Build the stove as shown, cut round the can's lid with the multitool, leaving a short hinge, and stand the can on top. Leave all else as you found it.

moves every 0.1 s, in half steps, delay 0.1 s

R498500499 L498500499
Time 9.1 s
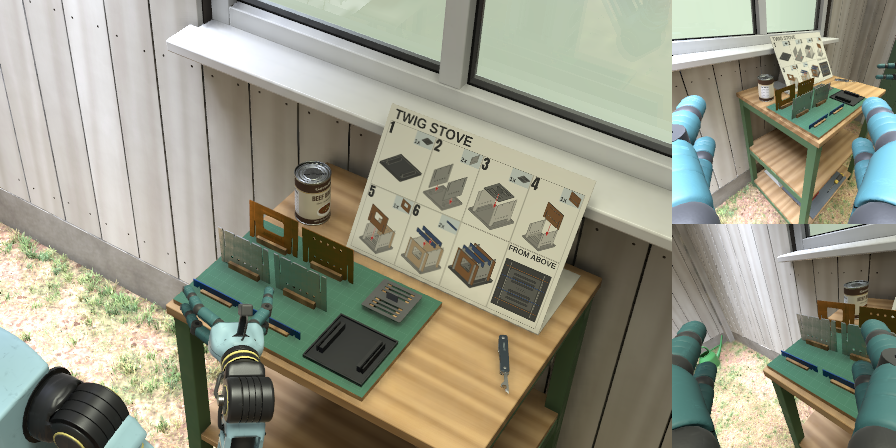C540 R468795561479507598596519519112t519434631i519566631m481566631r481434631e460865498 L355777623597507521521500402112t519566631i519434631m481434631r481566631e275844612

R498496499 L499496497
R498484499e500486500 L499484497e500486500
R499468497e500470500 L499468497e500470500
R499452497e500452500 L498452499e500452500
R499438497e505440498 L498438499e498438503
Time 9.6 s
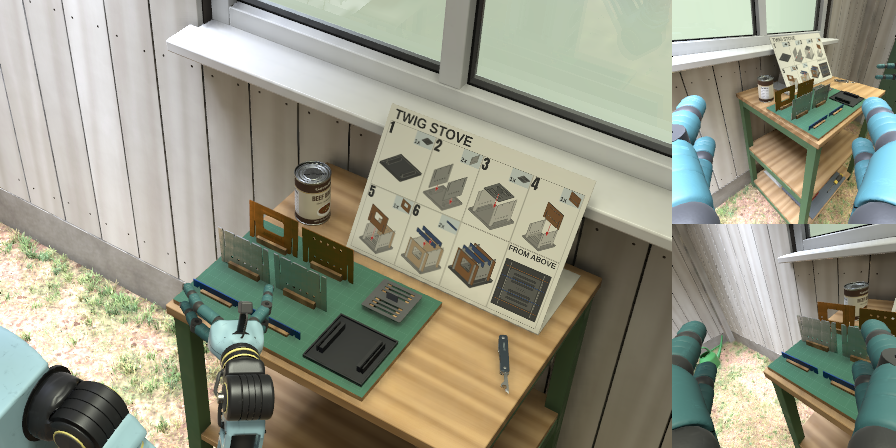C540 R468792561479507598596519519112t519434631i519566631m481566631r481434631e460861498 L355774623597507521521500402112t519566631i519434631m481434631r481566631e274840612

R498430499e510434499 L498430499e495430504
R498432499e507436499 L499432497e498434503
R498436499e504438500 L499436497e499436502
R499440497e500442500 L499440497e500442500
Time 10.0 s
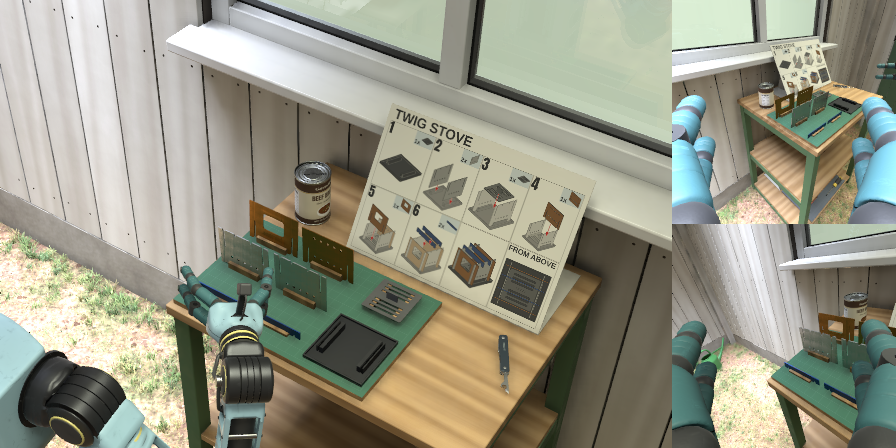C540 R468782561479507597596519519112t519434631i519566631m481566631r481434631e462850498 L355763623597507521521500402112t519566631i519434631m481434631r481566631e274829613

R499442497e500442500 L498442499e500444500
R499444497e497444501 L498444499e501446498
R498442499e500442500 L498442499e500442500
R498442499e500444500 L499442497e500444500
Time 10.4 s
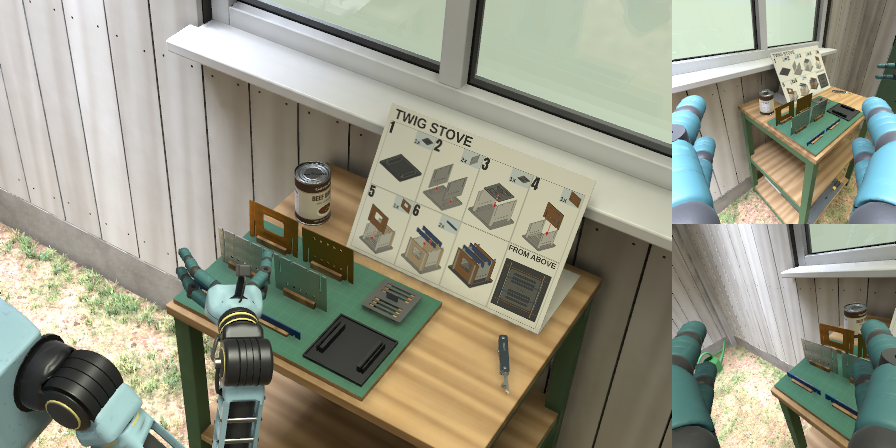C540 R468773561479507597596519519112t519434631i519566631m481566631r481434631e462841498 L355754623597507521521500402112t519566631i519434631m481434631r481566631e274820613

R498442499e500444500 L499442497e500444500
R499446497e496448500 L499446497e501450498
R499456497e487454502 L498456499e506460494
R499472497e487470502 L498472499
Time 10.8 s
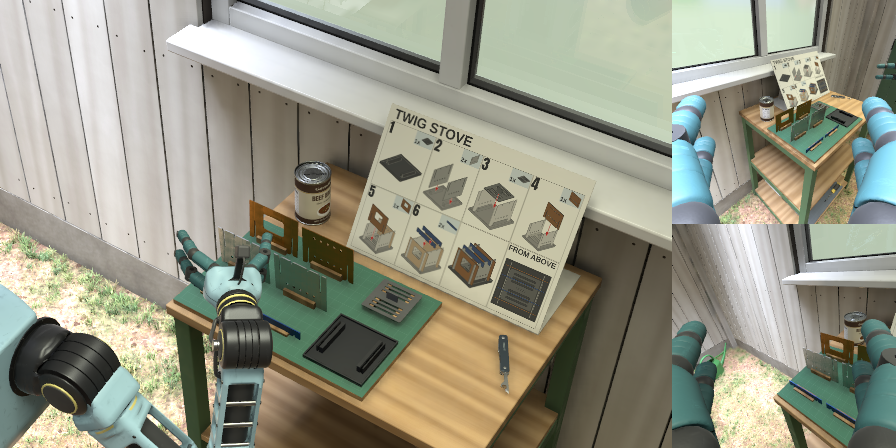C540 R468764561479507598596519519112t519434631i519566631m481566631r481434631e461833498 L355745623597507521521500402112t519566631i519434631m481434631r481566631e274812613

hold
hold
hold
hold
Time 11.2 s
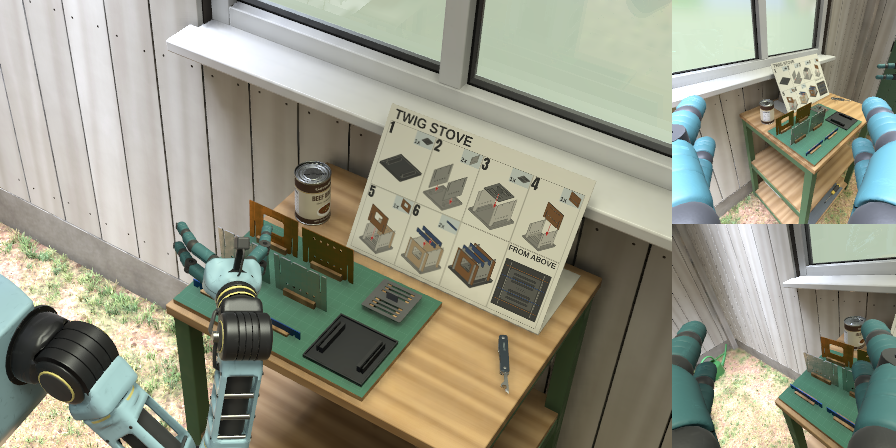C540 R468762561479507597596519519112t519434631i519566631m481566631r481434631e460831498 L355743623597507521521500402112t519566631i519434631m481434631r481566631e275811612

B500499500
L498498496 B500493498
B501483496
B501472493
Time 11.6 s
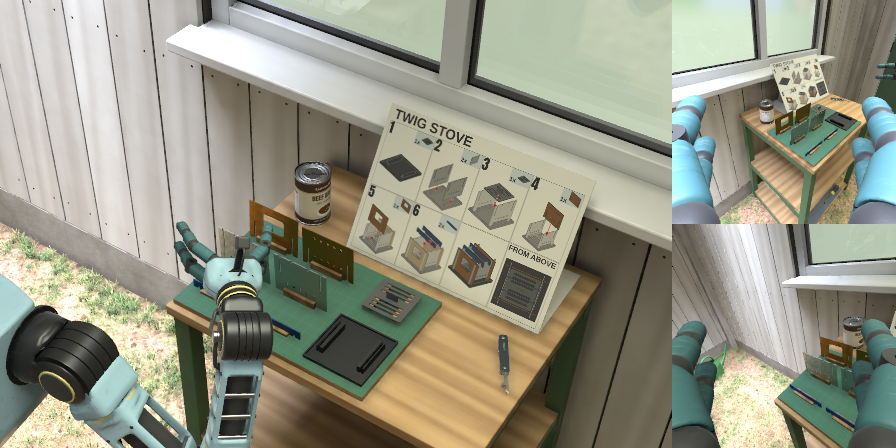C540 R469761560480507598596519519112t519434631i519566631m481566631r481434631e463831497 L357743623598507521521499402112t519566631i519434631m481434631r481566631e278810611

B501462490
B501453488
B502446486
B502439485
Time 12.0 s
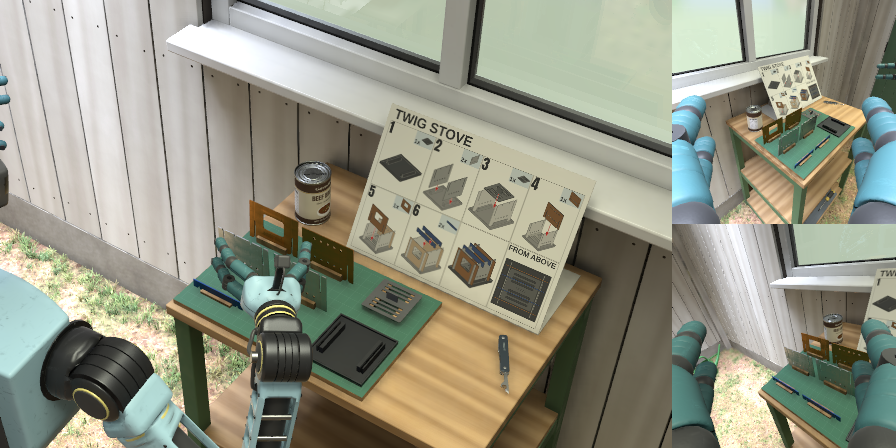C540 R489762548483507598597519516112t519434631i519566631m481566631r481434631e479831486 L379743614598507517518500402112t519566631i519434631m481434631r481566631e298810607

B501435484
B501432483
B502431482
B502432483
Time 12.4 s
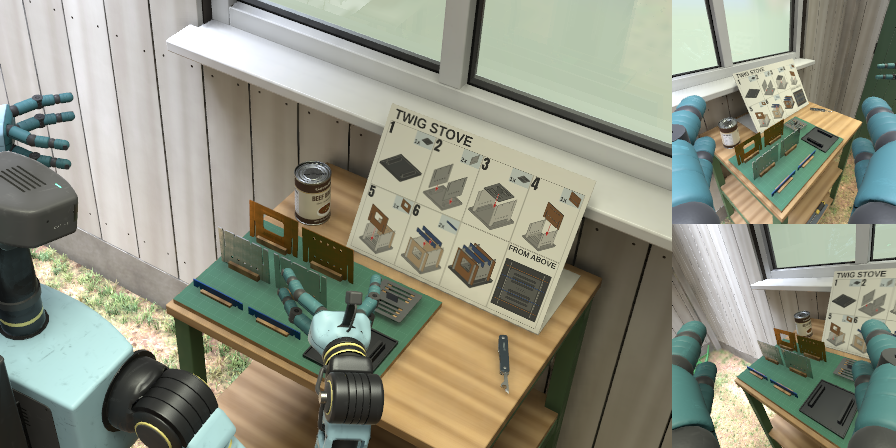C540 R515762530488507599598519511112t519434631i519566631m481566631r481434631e502831468 L409743601599507513513500401112t519566631i519434631m481434631r481566631e328810598

B501435484
B501439485
B502445486
B502453488
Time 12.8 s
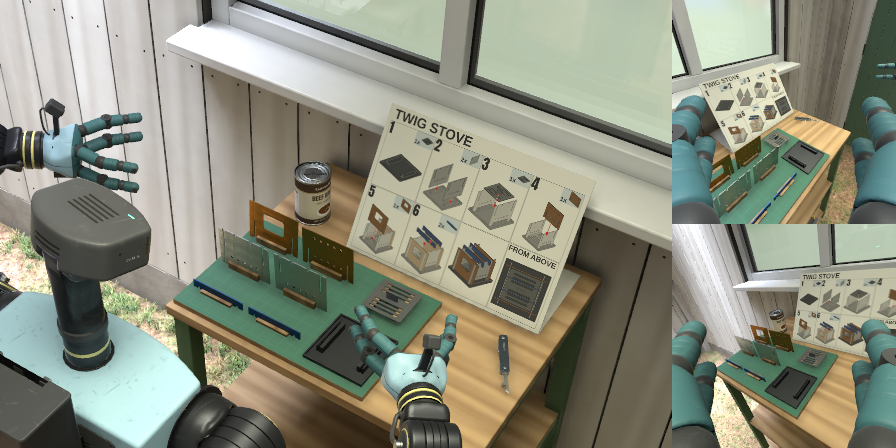C540 R542762510492507599598520506112t519434631i519566631m481566631r481434631e523831451 L439743587599507508508500400112t519566631i519434631m481434631r481566631e354810588

B501462490
B501472493
B500483496
hold
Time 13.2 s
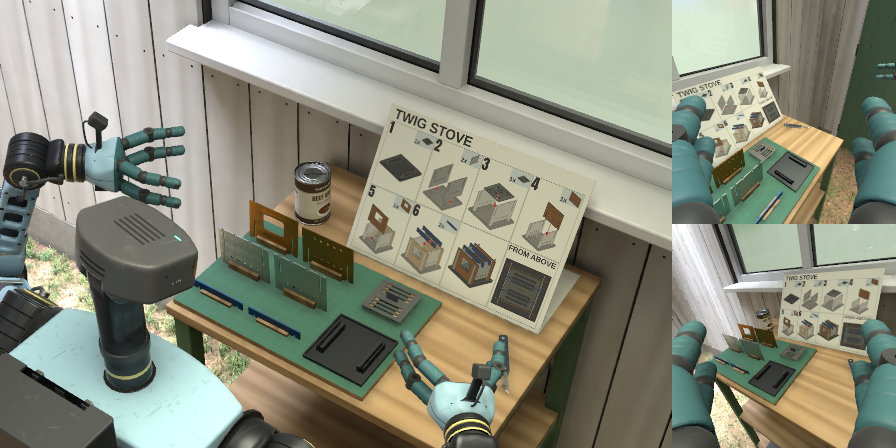C540 R551762503494507600598520504112t519434631i519566631m481566631r481434631e533831442 L449743581600507506506500400112t519566631i519434631m481434631r481566631e367811583

hold
hold
hold
hold
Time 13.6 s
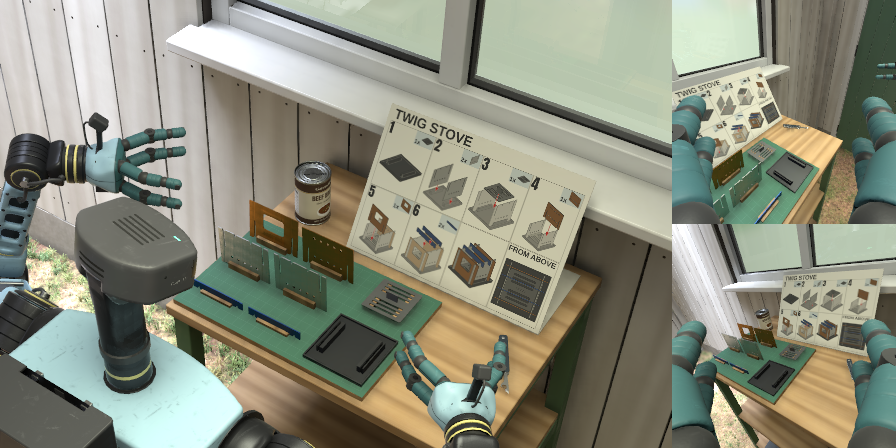C540 R550762503494507600598519504112t519434631i519566631m481566631r481434631e533831442 L449743582600507506506499400112t519566631i519434631m481434631r481566631e367810583

hold
hold
hold
R487510523498494496500t500507500i500493500m500493500r500507500 L499518518502506505500t500493500i500507500m500507500r500493500
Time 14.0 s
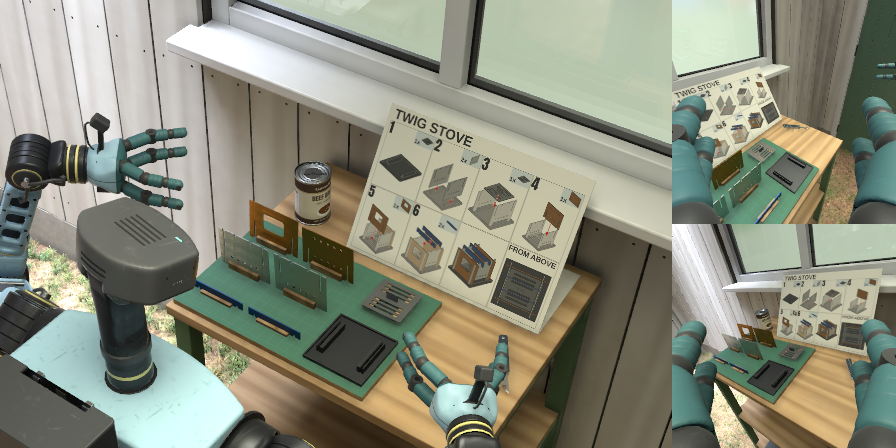C540 R550762503494507600598519504112t519434631i519566631m481566631r481434631e533831442 L449743582600507506506500400112t519566631i519434631m481434631r481566631e367810583

R477522549495488493500t500512500i500488500m500488500r500512500 L502538538505512512500t500488500i500512500m500512500r500488500
R462536579491478488500t500512500 L505564565506520517500t500488500i500512500m500512500r500488500
R452546604487472486500t500511500i500489500m500489500r500511500 L507584585509526524500t500489500i500511500m500511500r500489500
R445552616487468483500t500511500i500489500m500489500r500511500 L507596596510530527500t500489500i500511500m500511500r500489500
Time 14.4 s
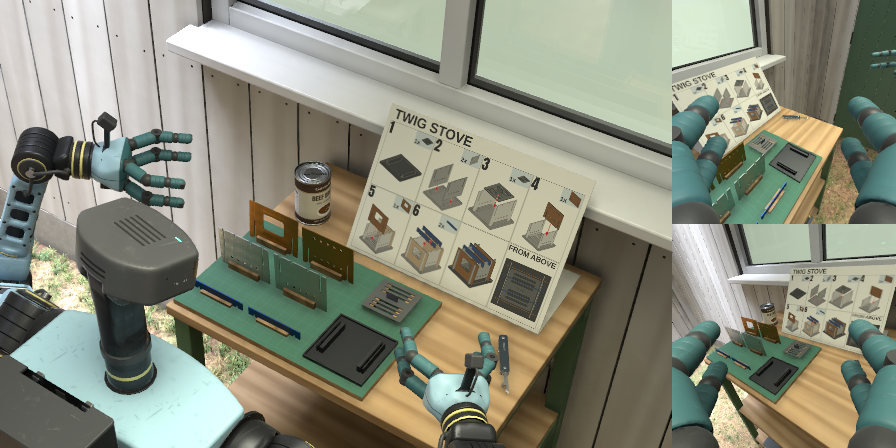C540 R546766513485512598598515513091t519447631i519554631m481554631r481446631e533832443 L449751590599515497497503400091t519553631i519446631m481446631r481554631e369814582

R442556623485468482500t500511500i500489500m500489500r500511500 L508602599511530529500t500489500i500511500m500511500r500489500
R439558624485468482500t500511500i500489500m500489500r500511500 L507602601511530529500t500489500i500511500m500511500r500489500
R439558624485468482500t500511500i500489500m500489500r500510500 L507602601511530529500t500489500i500511500m500511500r500489500
R441558625485466482500t500511500i500489500m500489500r500511500 L509602602512530532500t500489500i500511500m500511500r500489500
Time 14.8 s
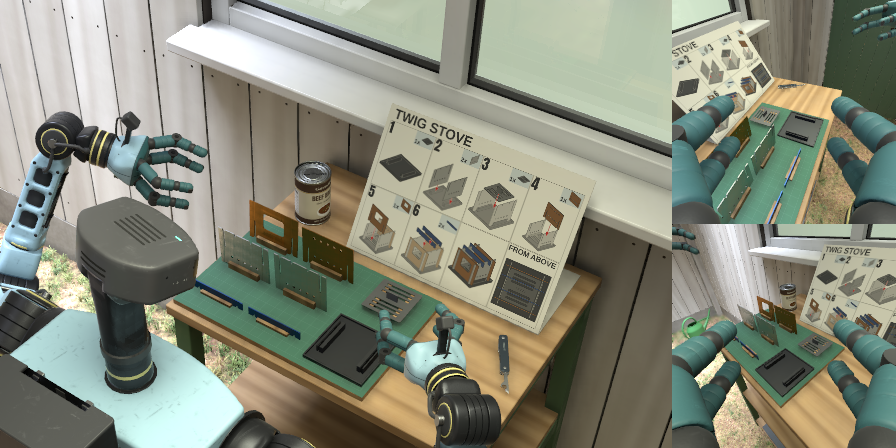C540 R536775533470522593595507529065t519460631i519542632m481542632r481458632e538828445 L451768606594530482479506402066t519540631i519458631m481458631r481542631e371814583

R441558625485466482500t500511500i500489500m500489500r500511500 L509602602512530532500t500488500i500511500m500511500r500489500
R442558626487466483500t500512500i500489500m500489500r500511500e558456563 L509602602512530532500t500488500i500512500m500512500r500488500
R442558626488468481500t500512500i500488500m500488500r500512500e549464588 L510602600513530530500t500488500i500512500m500512500r500488500
R442558626488468481500t500506499i500488499m500488499r500512499e536474610 L510602600513530530500t500487500i500512500m500512500r500488500e557442542
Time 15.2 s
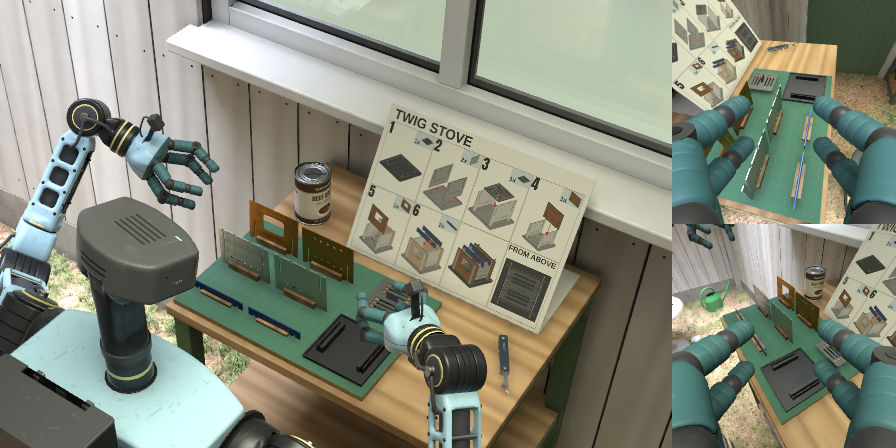C540 R526785553455532584589502546039t519474632i519530632m481530632r481470632e547821454 L452784622583546468461507408039t519526631i519471632m481471632r481529632e377808589

R442558626486468480500t500506499i500494499m500494499r500506499e521480625 L510598595513528530500t500494500i500513500m500513500r500487500e562436540
R441558625486468480500t500503500i500494500m500494500r500506500 L508582583510524527500t500494500i500506500m500506500r500494500e559434534
R440558627486468480500t500506499i500493498m500493498r500507498 L505564565509518521500i500506500m500506500r500494500e551440527
R438556626486468480500t500501500i500497500m500497500r500503500 L501538539508510514500t500495498i500505498m500505498r500495498e531456518
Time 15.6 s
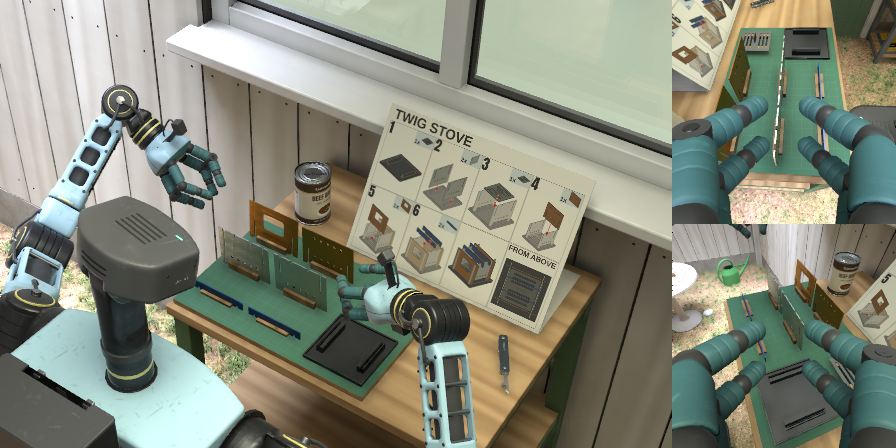C540 R517794573445543572579498562025t519480631i519521631m481521631r481478631e549819474 L453799636570558458446504416020t519517631i519481632m481481632r481519632e386798594

R437556627486468480500t500507498i500490497m500490497r500510497 Lt500491497i500512496m500512496r500488496
R439556628486468480500t500498501i500501501m500501501r500499501 L499504506t500499500i500502500m500502500r500498500
R440556627486468480500 Lt500502501
R442560619488470481500t500496501
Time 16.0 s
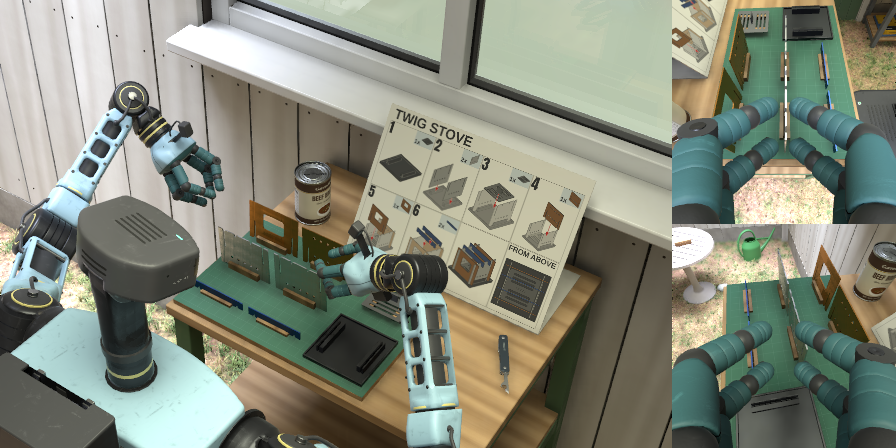C540 R507804593438554557566496575020t519482631i519518630m481518630r481482630e544813496 L453802638567561459445505417011t519513630i519487630m481486630r481513630e387795595

R447564606488474484500
R458570575493482489500r500499500
R469572547
R480574523
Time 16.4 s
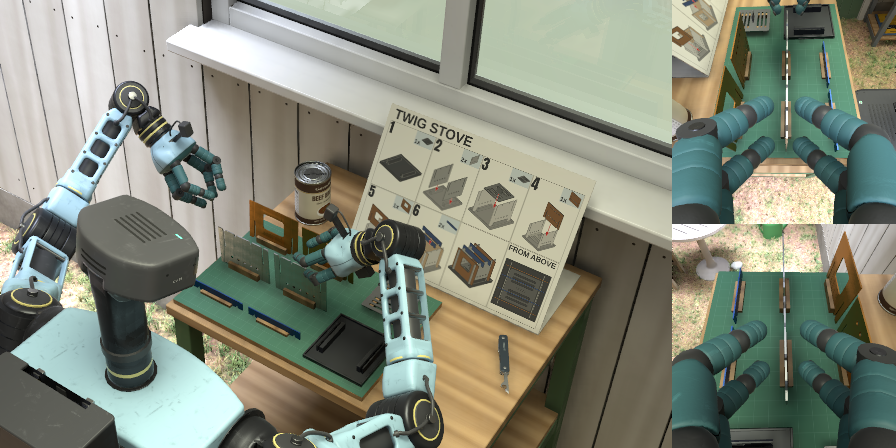C540 R499815607435561546555497583024t519480631i519520631m481520631r481480631e535807510 L453802639567561459445505417015t519516631i519485631m481485631r481515631e387795595

R486572513
R489560507
R491544504
R495526502
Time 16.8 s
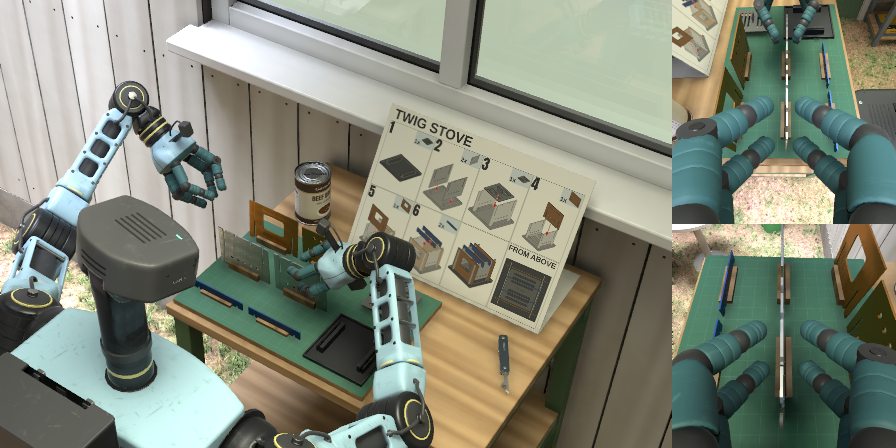C540 R497825610435561546555496583024t519480631i519520631m481520631r481480631e533811510 L453802639567561459445505417015t519516631i519485631m481485631r481515631e387795595

hold
hold
hold
hold
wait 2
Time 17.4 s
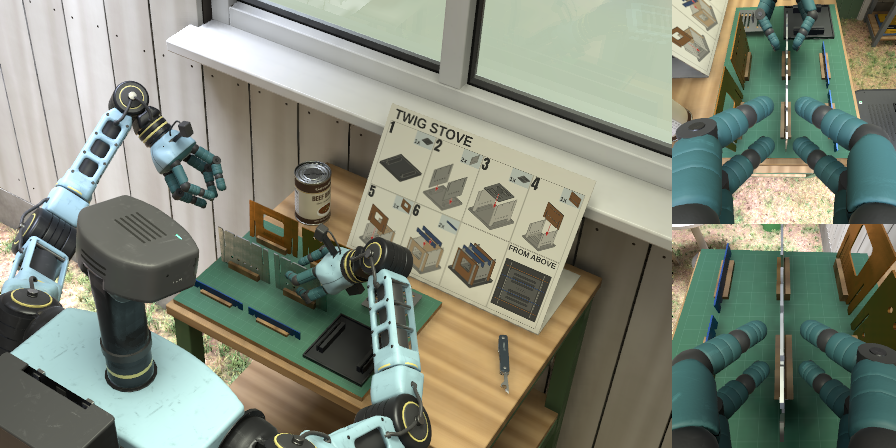C540 R497827610436561546555496583024t519480631i519520631m481520631r481480631e533811510 L453802639567561459445505417015t519516631i519485631m481485631r481515631e387795595

R500496496 L501498494
R501496494 L499496493
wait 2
L500498496
hold
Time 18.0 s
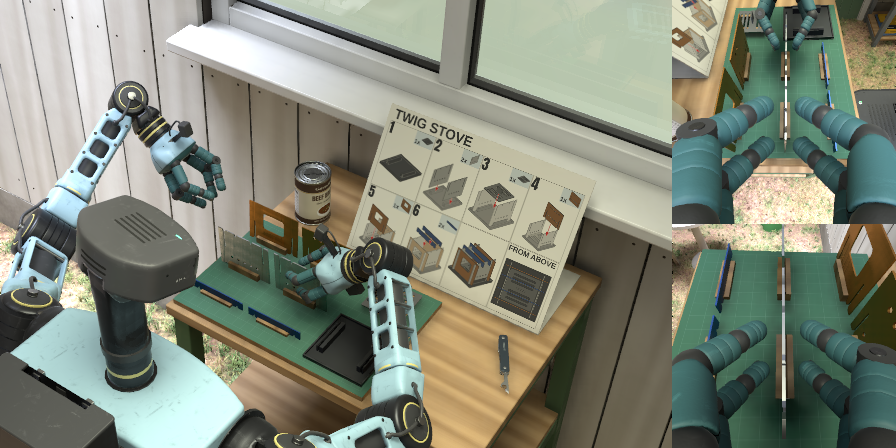C540 R497826609436561546555496583024t519480631i519520631m481520631r481480631e533811509 L453801638567561459445505417015t519516631i519485631m481485631r481515631e387796595

hold
Rt500505500i500495500m500494500r500505500
hold
Rt500505500i500494500r500505500
Rt500505500i500494500m500494500r500505500
Rt500505500i500494500m500494500r500505500
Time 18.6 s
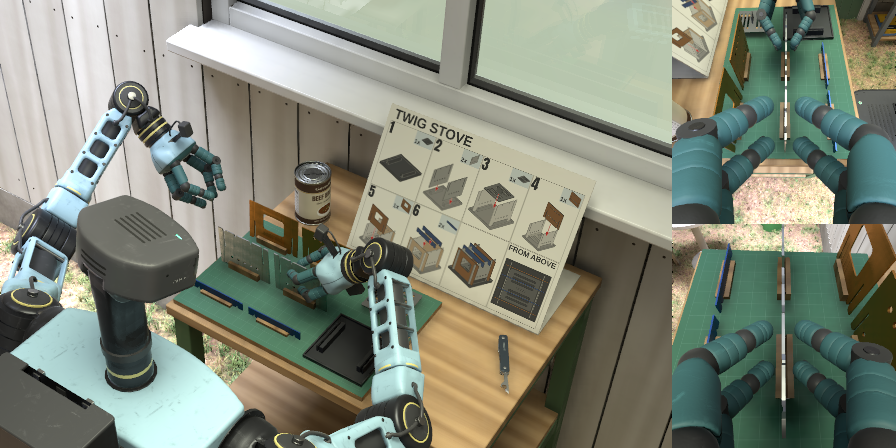C540 R497826609436561546555496583013t519485631i519514631m481514631r481485631e533811509 L453801638567561459445505417015t519516631i519485631m481485631r481515631e387796595

Rt500505500i500494500r500505500
Rt500505500i500494500m500494500r500505500
Rt500505500i500494500m500494500r500505500
Rt500505500i500495500r500505500
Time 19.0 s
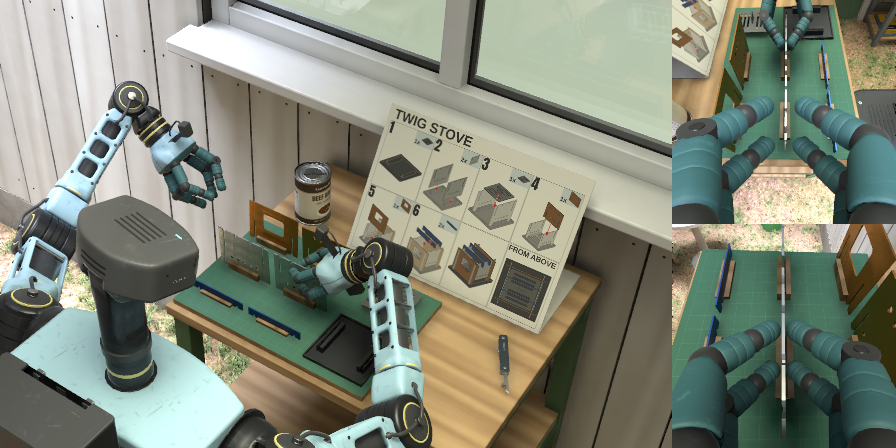C540 R497826609436561546555496583000t519491631i519508631m481508632r481490631e533811509 L453801638567561459445505417015t519516631i519485631m481485631r481515631e387796595

Rt500501500i500499500m500499500r500505500
Rt500505498i500492496m500492496r500507497
Rt500513493i500479488m500479488r500519490
Rt500520487i500469478m500468478r500529480
Rt500522486i500467476m500467476r500531478
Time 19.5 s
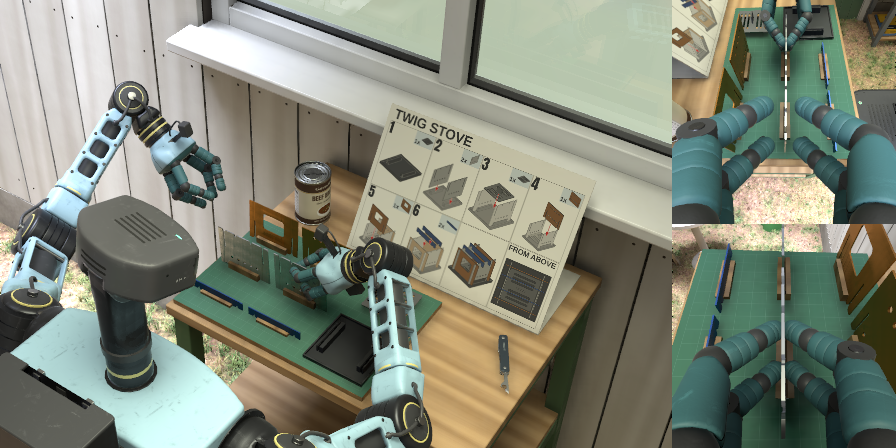C540 R497826609436561546555496583000t519494630i519506631m481506631r481494631e533811509 L453801638567561459445505417015t519516631i519485631m481485631r481515631e387796595

Rt500521487i500468477m500468477
Rt500520488
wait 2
R500484496
R500468496e498492508
R503448490500506500500
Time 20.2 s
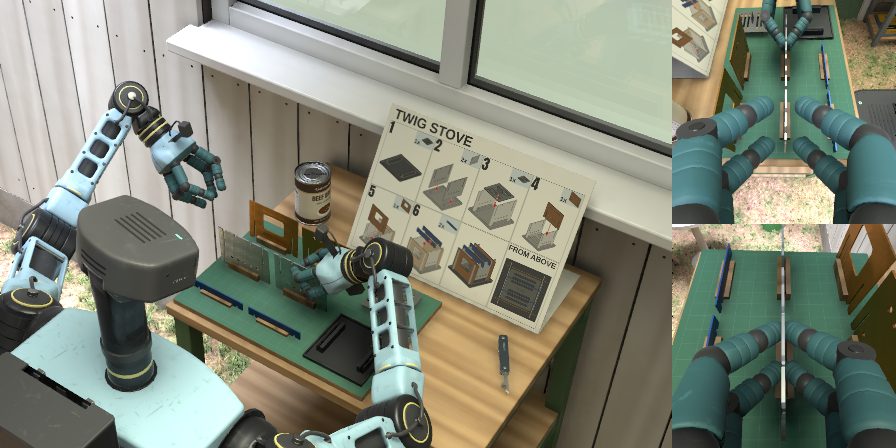C540 R497826609436561546556496583000t519494630i519505631m481506631r481494631e533811510 L453801638567561459445505417015t519516631i519485631m481485631r481515631e387796595

R507440483498514499500
R518452469498530499500
R527470456497546501500
R535488446497556501500
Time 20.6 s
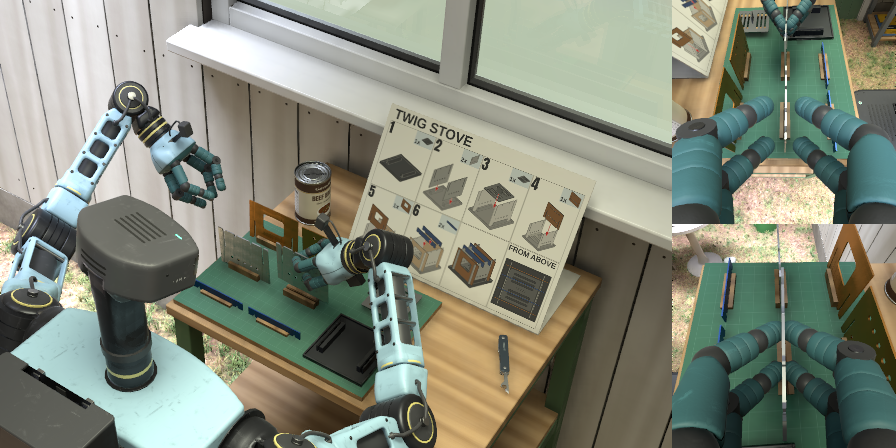C540 R499818607441562551563496577000t519494630i519505631m481506631r481494631e537812505 L453801638567561459445505417015t519516631i519485631m481485631r481515631e387796595

R538494441499562502500
R538496441499562502500e527534428
R537498443498564503500
R536498445498564503500
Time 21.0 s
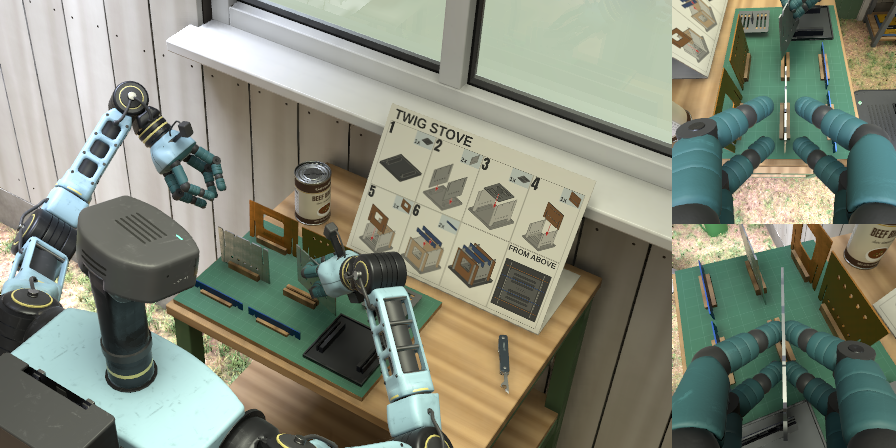C540 R505817599461562568585497552000t519494630i519505631m481506631r481494630e543817493 L453801638567561459445505417015t519516631i519485631m481485631r481515631e387796595

R536498445496564502500
R536498445497564501500
R538498446497564501500
R538500446497564501500
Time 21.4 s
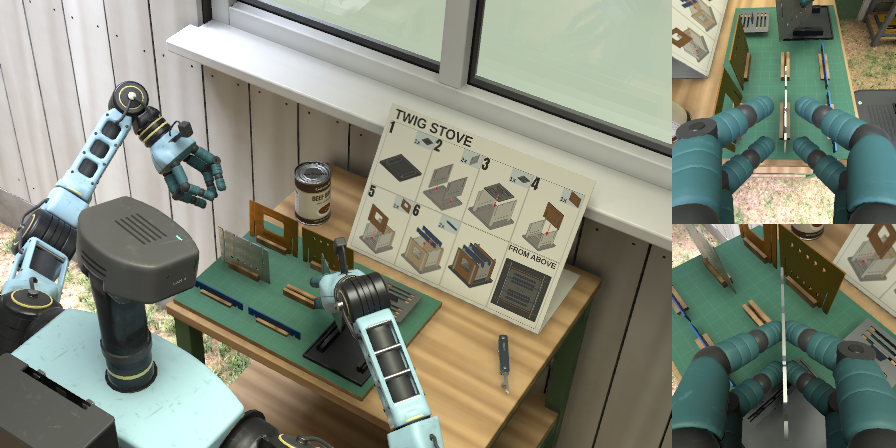C540 R512817591485563576598499520000t519494630i519505631m481506631r481494630e544820486 L453801638567561459445505417015t519516631i519485631m481485631r481515631e387796595

R538500446497564501500e492516486
R540500447496566502500
R540498447496566502500e496502502
R540500447495566502500e512482507
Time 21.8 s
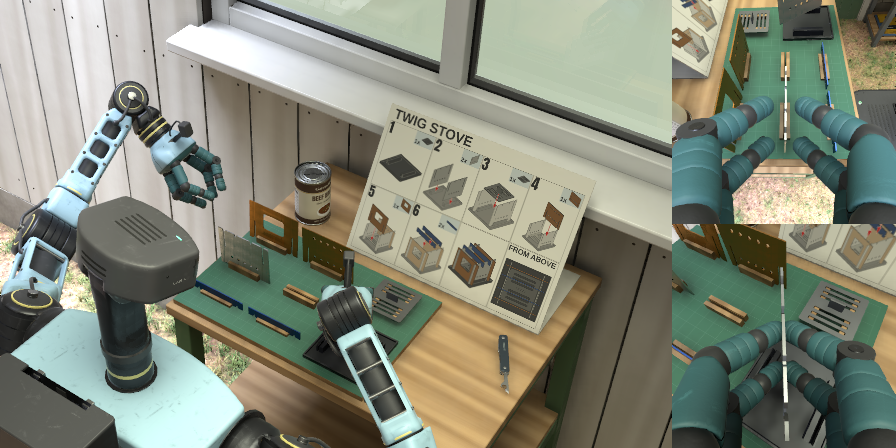C540 R519817582511564576599500485000t519494630i519505631m481506631r481494630e544822484 L453801638567561459445505417015t519516631i519485631m481485631r481515631e387796595

R539500448496564500500e522466510
R534508453496558500500e525462509
R529514461496548500500e520468509
R519514474497532501500e515478506
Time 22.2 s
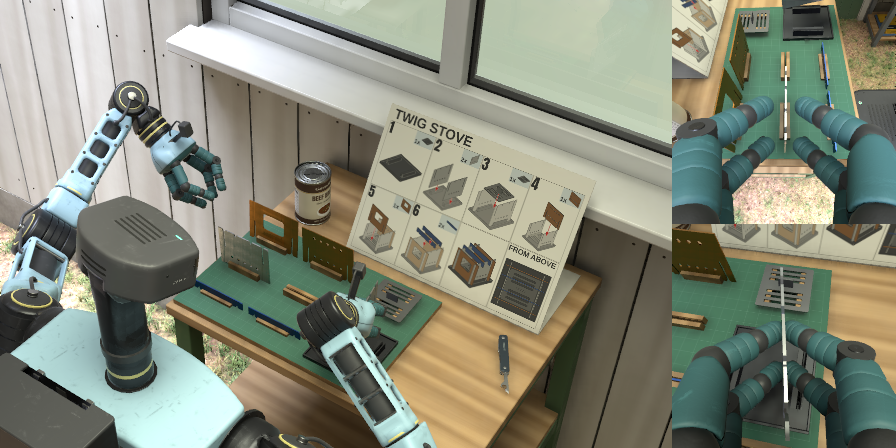C540 R525817575535565567589500454000t519494630i519505631m481506631r481494630e547817484 L453801638567561459445505417015t519516631i519485631m481485631r481515631e387796595

R511508485
hold
R502500497498502499500
hold
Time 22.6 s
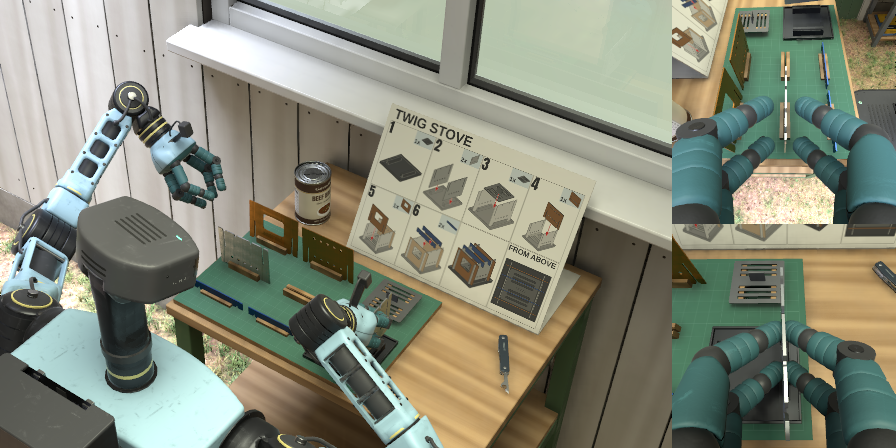C540 R527819572541566563583500445000t519494630i519505631m481506631r481494630e548815485 L453801638567561459445505417015t519516631i519485631m481485631r481515631e387796595

hold
R500504496498502499500
R501508494497504498500e503492502
R501516494498506496500e506488501
